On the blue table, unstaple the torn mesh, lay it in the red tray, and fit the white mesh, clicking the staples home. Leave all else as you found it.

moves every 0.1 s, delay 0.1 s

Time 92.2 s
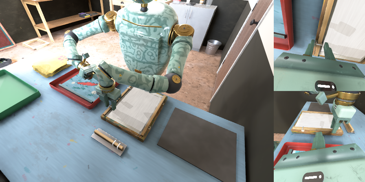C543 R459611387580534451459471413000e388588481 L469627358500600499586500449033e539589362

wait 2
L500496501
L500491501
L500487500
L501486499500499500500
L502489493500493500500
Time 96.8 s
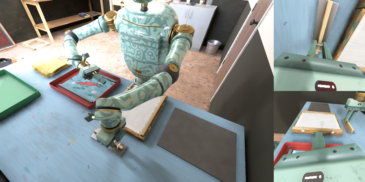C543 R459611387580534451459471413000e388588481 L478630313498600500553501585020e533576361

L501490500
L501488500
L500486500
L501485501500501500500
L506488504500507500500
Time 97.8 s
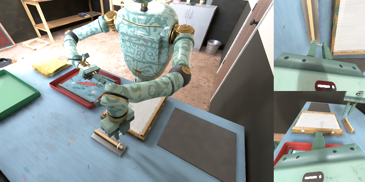C543 R459611387580534451459471413000e388588481 L486620317499600499578502563020e546577357

L532494517501539500500
L532496517501539499500
L531496517501539499500
L531497517501538499500
L529498515501535499500
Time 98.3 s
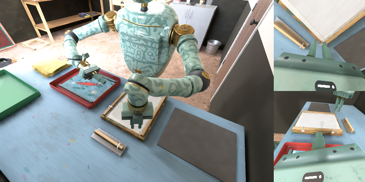C543 R459611387580534451459471413000e388588481 L502617325499600500600501497020e566581356

L524500513501530499500
L517501510500523500500
L512501507500515500500
L506501503500507500500
L502500501
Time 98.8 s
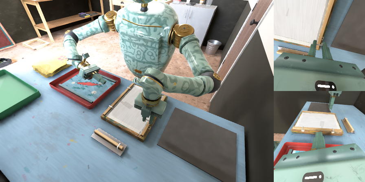C543 R459611387580534451459471413000e388588481 L514617331500600500586500449020e578584358

hold
hold
hold
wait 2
L501505500501500500500
L501509500501500501500
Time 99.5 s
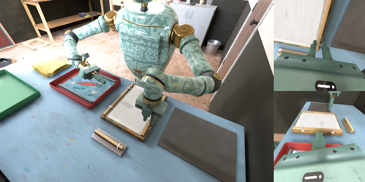C543 R459611387580534451459471413000e388588481 L514617331500600500586500449020e578584358

L501511500
L501511500
L500510501
L500508501
L500506501
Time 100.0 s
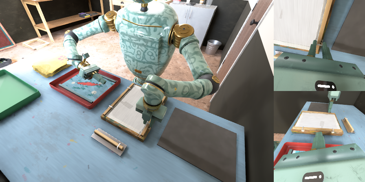C543 R459611387580534451459471413000e388588481 L514623331499600501586501449020e579588359

L499505501
L500503500
L501501500
L502500500
L502500500
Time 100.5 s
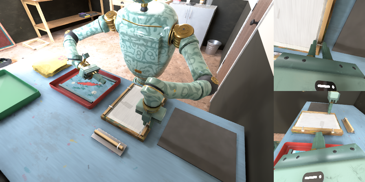C543 R459611387580534451459471413000e388588481 L514625331499600501586501449020e579589359

hold
L500500500
L499501501
hold
hold
L500500500
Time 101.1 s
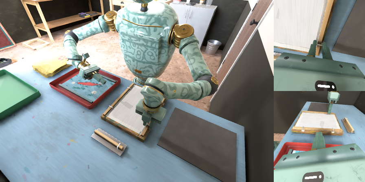C543 R459611387580534451459471413000e388588481 L514626331499600501586501449020e579590360

L501502500
L501503500
hold
hold
L500500501
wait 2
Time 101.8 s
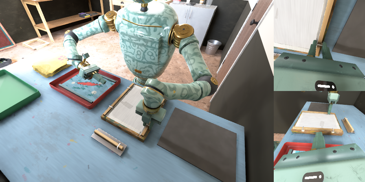C543 R459611387580534451459471413000e388588481 L514627331499600501586501449020e579590360

hold
L500501500
L500503500
L501504501
L501506501
L501508501
L501509501
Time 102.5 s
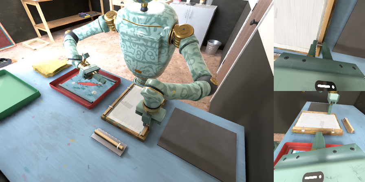C543 R459611387580534451459471413000e388588481 L514627331499600500586501449020e579591360

L501509500
L501508500
L501504500
L501501500
L501498500
